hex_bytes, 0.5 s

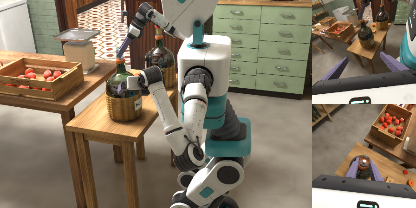R -214 623 1838, -57 82 -1, -3 0 100, 37. L -108 634 1402, -27 55 79, 96 11 26, 128. Base. Camera 1693, -2 45 89, 100 5 0

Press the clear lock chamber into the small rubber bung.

7767FD8C28067F6809C85800800800800800800000800800800
